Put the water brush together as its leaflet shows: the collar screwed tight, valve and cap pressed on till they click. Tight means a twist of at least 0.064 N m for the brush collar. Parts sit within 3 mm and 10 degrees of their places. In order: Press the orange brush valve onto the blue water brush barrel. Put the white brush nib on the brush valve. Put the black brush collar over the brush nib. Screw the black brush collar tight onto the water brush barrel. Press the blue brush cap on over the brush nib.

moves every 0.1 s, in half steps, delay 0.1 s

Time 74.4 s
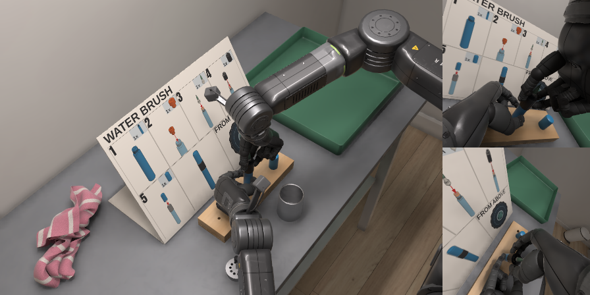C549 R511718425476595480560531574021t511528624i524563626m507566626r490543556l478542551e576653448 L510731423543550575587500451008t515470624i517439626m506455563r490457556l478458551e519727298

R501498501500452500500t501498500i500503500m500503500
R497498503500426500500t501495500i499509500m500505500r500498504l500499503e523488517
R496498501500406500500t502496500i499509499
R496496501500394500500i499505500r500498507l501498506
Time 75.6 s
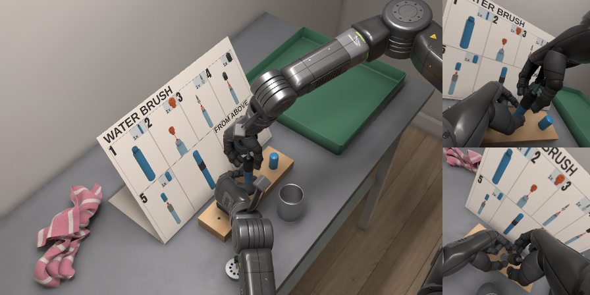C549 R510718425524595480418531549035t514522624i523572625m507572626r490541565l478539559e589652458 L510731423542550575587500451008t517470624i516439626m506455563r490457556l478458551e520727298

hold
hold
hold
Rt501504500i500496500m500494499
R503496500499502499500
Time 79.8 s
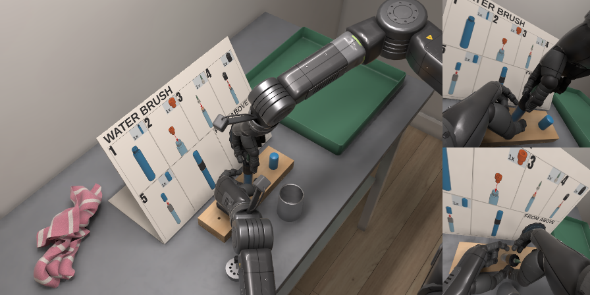C549 R510718425508595469461531586040t514520624i523573625m507576625r490542559l478541554e585650455 L510731423543550575587500451024t516481624i516429625m506456568r490460559l478459554e520727298

Ri500502500r500500504l500500503 Lm500500504l500500502
Rr500500502l500500502 Lt500498500m500499503r500500502l500500502
Rr500500502l500500502 Lr500500502
Lr500500502
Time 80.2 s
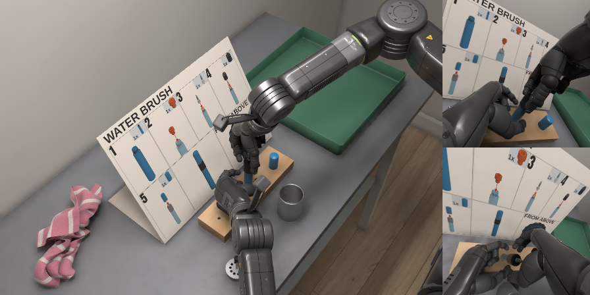C549 R510718425508595469461531586044t515517624i523576625m507576625r490541564l478540558e585650455 L510731423543550575587500451023t515479624i515427625m506457573r490460563l478460558e520727298

Rr500499502 Lr500500502l501500501
hold
R509498506500498508500 L500496494
R521498515498496525500 L494496486499500501500l500501501
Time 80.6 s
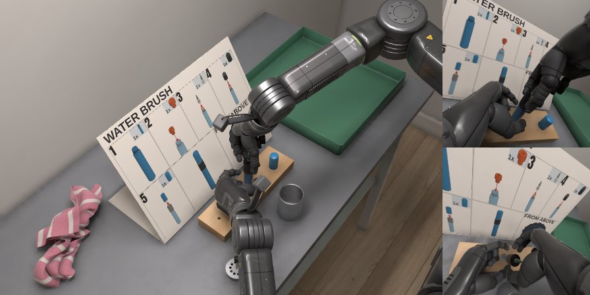C549 R510718425507595469460531586045t515517624i523577625m507576625r490540566l478539559e585650455 L510731423543550575587500451022t515479624i515427625m506456574r490460566l479460559e520727298

R533500526496494541500 L490496476497500503500
R539500529495494548500 L487496470497500503500
R540502531494494550500 L482492463496500501500
R540504531491494550500 L480488461494500503500
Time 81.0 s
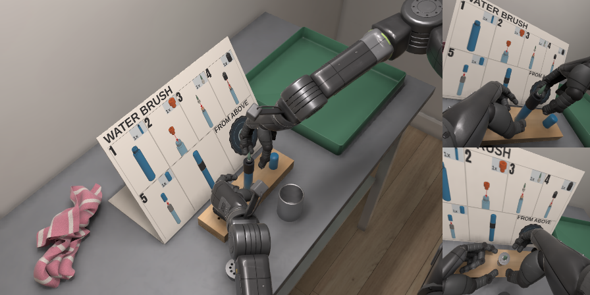C549 R515719430483593467450521584045t515517624i523576625m507576625r490540566l478540559e600654463 L507730418542552575587500451022t515479624i515427625m506456574r490460566l478461560e518726295

R540506531488496550500 L477484461494500503500
R539508529487496548500 L480484464494500503500
R537512528487498548500 L484482468
R539514529487500548500 L487482473497500503500
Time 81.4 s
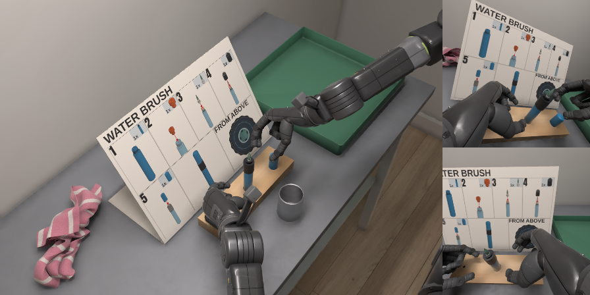C549 R522720437452577458442508581045t515517624i523576625m507576625r490540566l478540559e630665469 L503727410540556573587500451022t515479624i515427625m506456574r490460566l478461560e514722287

R536512526485500544500 L490484479
R530512524486500537500 L491484483497500503500
R521508515489500526500 L494490486
R510504507 L497494492
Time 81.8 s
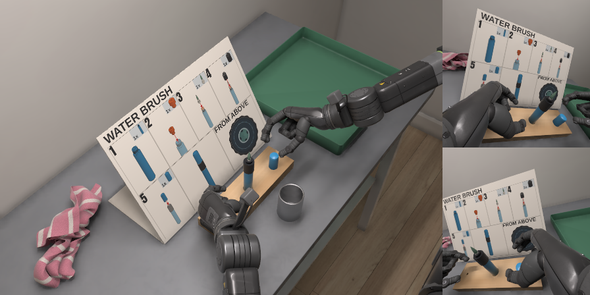C549 R528722441435559452441501581045t515517624i523576625m507576625r490540566l478540559e645673466 L501725407539558572587500451022t515479624i515427625m506456574r490460566l478461560e512720285

L499498496
hold
hold
hold
hold
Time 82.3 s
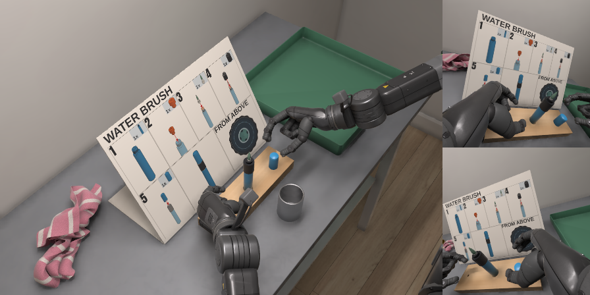C549 R528722442434558452441500581045t515517624i523576625m507576625r490540566l478540559e646674466 L501725407540558572587500451022t515479624i515427625m506456574r490460566l478461560e512720285

R500498497 L499498499
R499498496
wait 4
Rt500497501i500505501m499496498
Rt500488502i498514502m498480488
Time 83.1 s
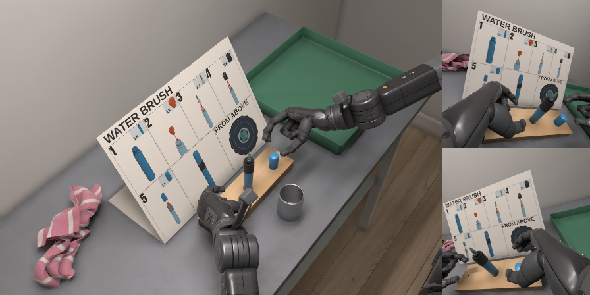C549 R528722441434558452441500581045t515517624i523577625m507576625r490540566l478540559e646674466 L501725407540558572587500451022t515479624i515427625m506456574r490460566l478461560e512720285

Rt500478501i495523500m499472472
Rt500476498i494522497m501474459
Rt500483497i494514496m502488465
Rm501496483
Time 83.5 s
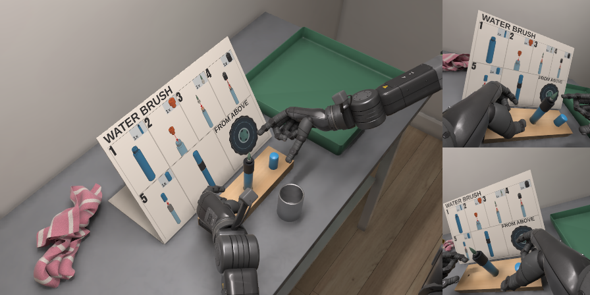C549 R528722441434558452441500581068t515491624i517603624m506544582r490540566l478540559e646674466 L501725407540558572587500451022t515479624i515427625m506456574r490460566l478461560e512720285

Rm500499493
Rm500500496
L500498497
hold
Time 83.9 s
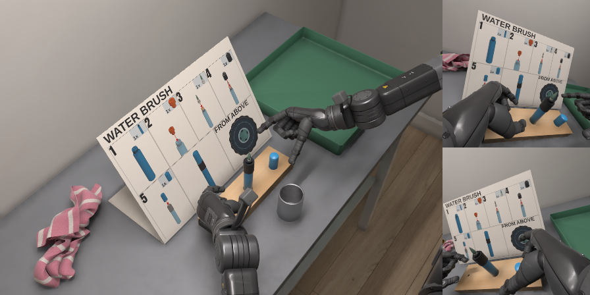C549 R528722441434558452441500581072t515488623i515606623m506544574r490540566l478540559e646674466 L501725407540558572587500451022t515479624i515427625m506456574r490460566l478461560e512720285

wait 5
Rt500501500i500498501
R500502497t500506501i500487502
R501506499t500511501i500481502
R501510499t500515501
R501510499t500513500i500488500
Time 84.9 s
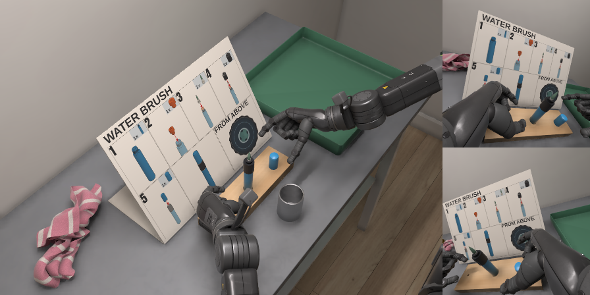C549 R528723441434558452441500581060t515494624i515593625m506544574r490540566l478540559e646674466 L501725407540558572587500451022t515479624i515427625m506456574r490460566l478461560e512720284

R500512497t500512500i500488500
R500512497t500513500i500488500
R500514497t500513500i500495500
R500514500t500501500e494506500
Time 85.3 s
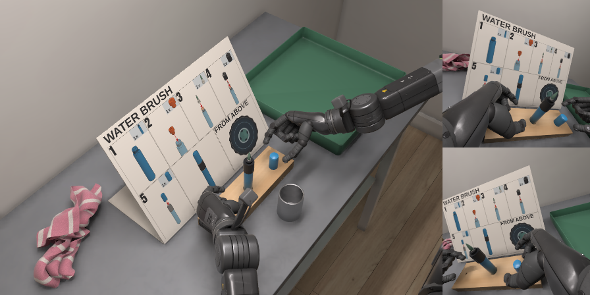C549 R528726441434558452441500581032t515513624i515576626m506544574r490540566l478540559e646676466 L501725407540558572587500451022t515479624i515427625m506456574r490460566l478461560e512720284

R501518499t500503500i500494499m500500499r500500499e494506500
R500516497t500499500i500497500m500499500r499500500
R500516497t500504500
R499514499t500501500m500500501
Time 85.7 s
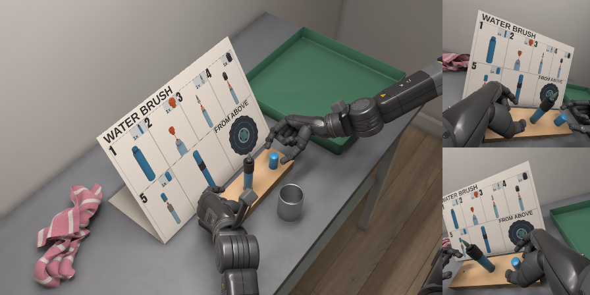C549 R528729441434558452441500581027t515516624i515572625m506544574r490540566l478539559e645677466 L501725407540558572587500451022t515479624i515427625m506456574r490460566l478461560e512720285

R500514500t501508499i501492499m500500499r500500499l501500499
R500512497t500502500i499500500m500501500r501500500l501500500
R501510499t500504500i500497500
R500508497t499500500i499504500m500500501
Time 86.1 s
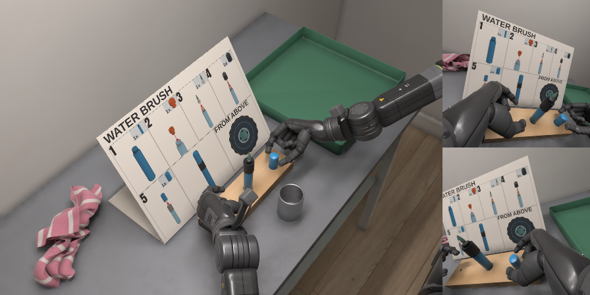C549 R528732441434558452441500581020t516521624i516569625m506543573r490540565l479540559e645679465 L501725407540558572587500451022t515479624i515427625m506456574r490460566l478461560e512720285

R501510499
R500508497
R500504500
hold
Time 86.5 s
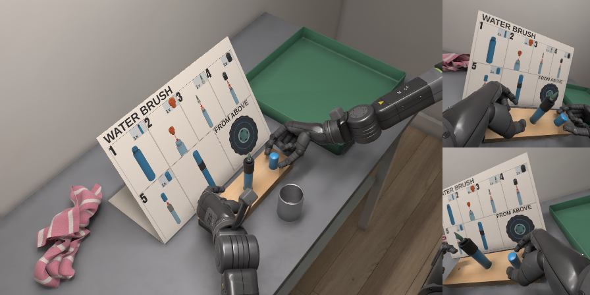C549 R528734441434558452441500581022t515521624i515572625m506543574r491540566l479539559e644681465 L501725407540558572587500451022t515479624i515427625m506456574r490460566l478461560e512720285

hold
R500498497
hold
Rt500504500i500496500
hold
Rt500504500i500496500
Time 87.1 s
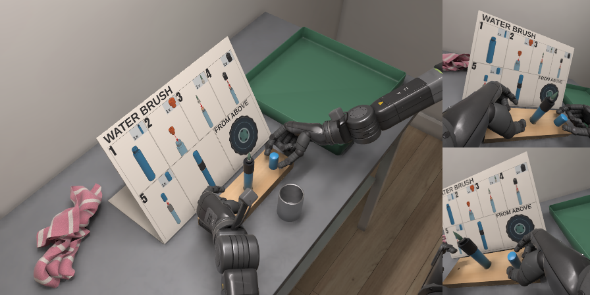C549 R528735441434558452441500581019t515523624i515571625m507543574r491540566l479539559e644681465 L501725407540558572587500451022t515479624i515427625m506456574r490460566l478461560e512720285

Rt500503500i500496500
Rt500503500i500496500
Rt500503500i500496500
Rt500503500i500496500
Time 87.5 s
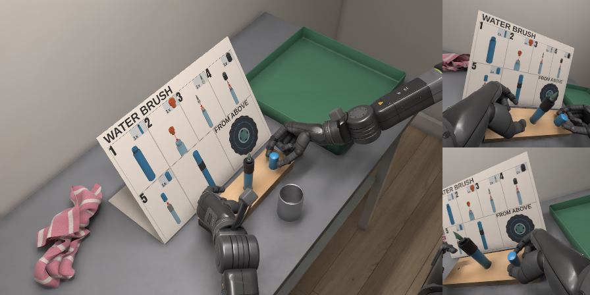C549 R528735441434558452441500581013t515527624i515566625m507543574r491540566l479539559e644681465 L501725407540558572587500451022t515479624i515427625m506456574r490460566l478461560e512720285

Rt500503500i500496500
Rt500503500i500495500
Rt500503499i500496499
Rt501511497i502489496m500500497r499501498l500500498
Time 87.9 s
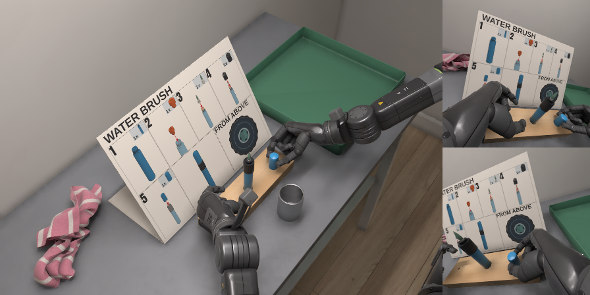C549 R528735441434558452441500581010t515529624i515563626m507543574r491540566l479539559e644681465 L501725407540558572587500451022t515479624i515427625m506456574r490460566l478461560e512720285

Rt502519494i503482493r500500497
R500492497t502520493i503481493m500500497r500500497l500500497
R501480499t502521493m500500497r500500497
R501464499m500500497r500500497l501501498
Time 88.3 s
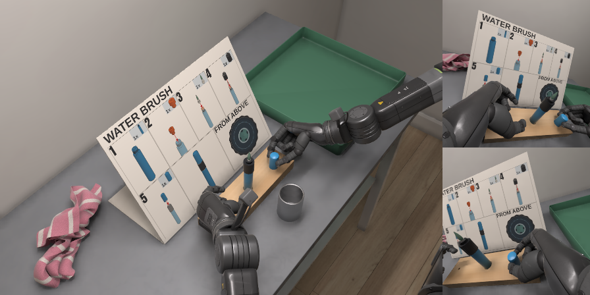C549 R528734441434557452441500581007t515530624i515562625m507544571r490540563l479540557e644681465 L501725407540558572587500451022t515479624i515427625m506456574r490460566l478461560e512720285

R500448500501500501500m500500497r500500497l501501498
R499432499i503481493m500500497r500500497l500501498
R500416497e509450508
R500406497m500500497r500501497l500500498
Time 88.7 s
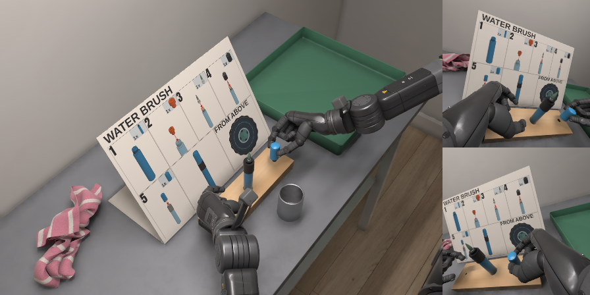C549 R528723441434557452441500581007t515530624i515562625m507544567r490540559l479541554e646676466 L501725407540558572587500451022t515479624i515427625m506456574r490460566l478461560e512720285

R499402496
R488404486m500500497l500501498
R476410473m500501498r499501499
R460430458
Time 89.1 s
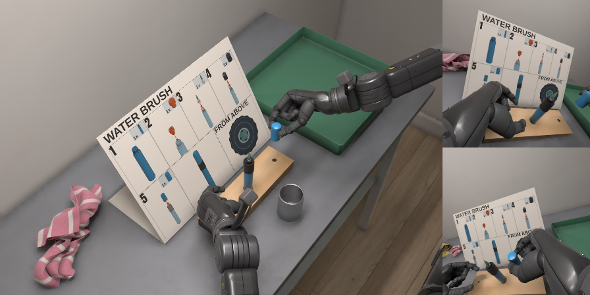C549 R527705440434557452441500581007t515530624i515562625m507544564r491541557l478541552e647666467 L501725407540558572587500451022t515479624i515427625m506456574r490460566l478461560e512721285

R448456447e431490511
R445480444m500501499r500502499e424496510
R451492450
R461498460
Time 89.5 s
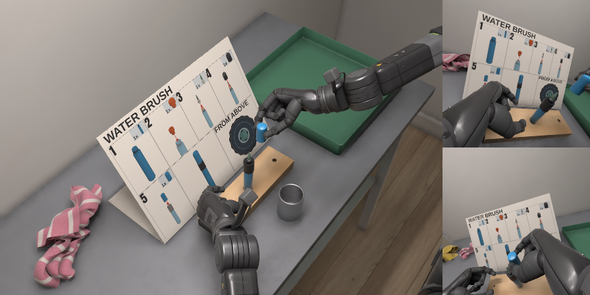C549 R516697429434557452441500581008t515530624i515562625m507545563r490543556l478542551e632664469 L500725407540557572587500451022t515479624i515427625m506456574r490460566l478461560e512720285

R471498466
R483498478 L501498499
hold
R499498496
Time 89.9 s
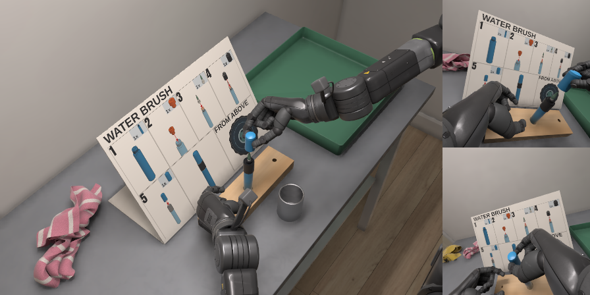C549 R512697425434557452441500581008t515530624i515562625m507546563r490543556l478542551e625665469 L500725407540557572587500451022t515479624i515427625m506456574r490460566l478461560e512720285

hold
R501498499
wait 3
R503498500
hold
hold
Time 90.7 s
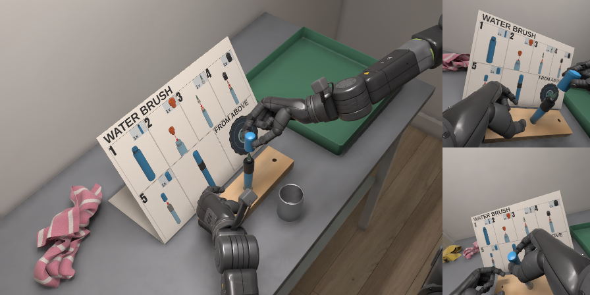C549 R512697425434557452441500581008t515530624i515562625m507546563r490543556l478542551e625666469 L500725407540557572587500451022t515479624i515427625m506456574r490460566l478461560e512720285

hold
R499506499494500497500
R496514499490500493500
R496522501487500490500
R496524501487500490500
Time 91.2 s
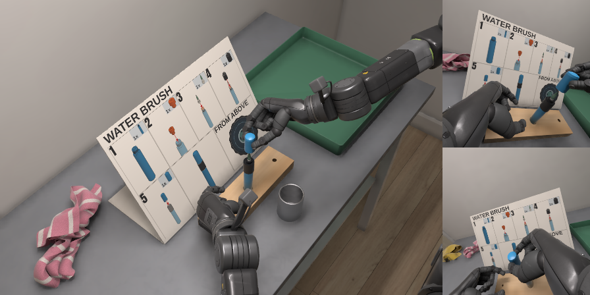C549 R512699425435557450441504581008t515530624i515562625m507546563r490543556l478542551e625666469 L501725407540557572587500451022t515479624i515427625m506456574r490460566l478461560e512720284

R496524504486500489500
R496522504486500489500e496492501
R497518506489500492500e494490500
R497514503491500494500
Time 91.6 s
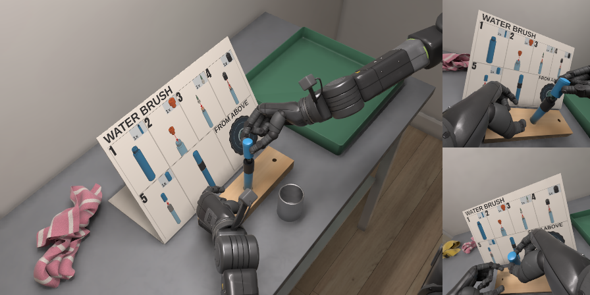C549 R511704426439557444442516580008t515530624i515562625m507546563r490543556l478542551e624666468 L500725407540558572587500451022t515479624i515427625m506456574r490460566l478461560e512720284

R500508500496500496500
hold
hold
R501498499500500500500
